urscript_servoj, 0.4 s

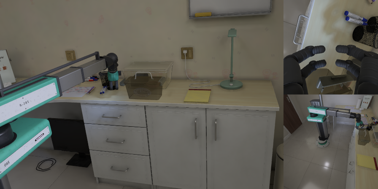R joints -79 154 185 20 -70 -40, 150 904 84, -24 41 -88, -36 81 47, 20, tips 18 -18 131, 18 18 131, -18 18 131, -18 -18 131. Torso joints 721. Camera 924 -694 695, -32 88 -36, 95 30 -10
servoj([-1.3736, 0.154, 0.185, 0.3474, -1.2133, -0.6909])
rq_move(214)
set_thumb([0.018, -0.018, 0.131])
set_index([0.018, 0.018, 0.131])
set_middle([-0.018, 0.018, 0.131])
set_ring([-0.018, -0.018, 0.131])
set_torso([0.721])

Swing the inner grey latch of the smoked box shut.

servoj([-1.4149, 0.153, 0.184, 0.0751, -1.1666, -0.6025])
set_middle([-0.018, 0.019, 0.131])
set_torso([0.720])
